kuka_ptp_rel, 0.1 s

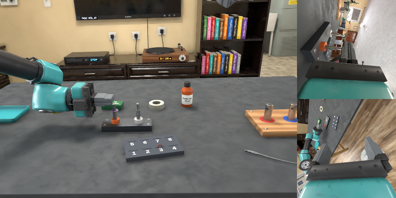R joints -8 -10 141 -49 13 -106, 446 -276 1145, 65 19 -74, -30 -83 -47, 94. L joints 10 69 49 78 70 148, 838 145 888, 36 -93 -1, 0 -1 100, 0. Camera 295 -247 1155, 83 40 -38, 42 -91 -3

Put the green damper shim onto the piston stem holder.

L: PTP_REL {A1 0.01, A2 0.04, A3 -0.05, A4 -0.01, A5 0.01, A6 0.02}
